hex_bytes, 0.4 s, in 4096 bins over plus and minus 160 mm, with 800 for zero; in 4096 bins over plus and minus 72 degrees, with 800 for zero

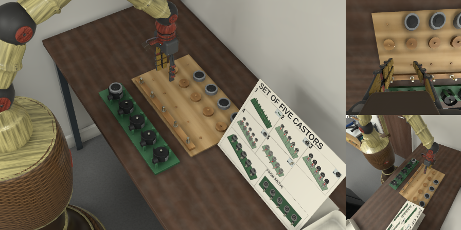R -32 1406 1386, -1 100 -1, 52 0 -85, 62. Base. Camera 1491, 0 77 64, 100 1 0

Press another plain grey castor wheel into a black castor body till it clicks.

C5092982B800800800883800800800
